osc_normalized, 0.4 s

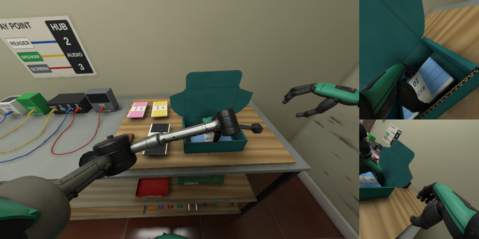R 602 -294 1000, 30 39 -87, 55 67 49, 48, tips 15 15 124, 21 78 126, 4 78 125, -12 79 122, -27 81 109. L 532 -19 853, 2 13 -99, -99 -13 -4, 92, tips 19 7 124, 22 -104 125, 3 -97 125, -13 -103 121, -27 -90 108. Base. Head 13 32. Camera 157 21 1271, 73 20 -66, 23 -97 -4

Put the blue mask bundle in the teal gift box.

[-0.002, -0.001, -0.001, 0.000, 0.000, 0.000, -0.01, 0.000, 0.000, 0.000, 0.000, 0.000, 0.000, 0.000, 0.000, 0.000, 0.000, 0.000, 0.000, 0.000, 0.000, 0.000, -0.004, 0.003, -0.007, 0.000, 0.000, 0.000, -1.00, 0.001, 0.085, -0.005, -0.014, -0.068, -0.024, -0.005, -0.155, 0.002, 0.000, 0.000, 0.000, 0.000, 0.000, 0.000, 0.000, 0.000, 0.000, 0.000, 0.000]
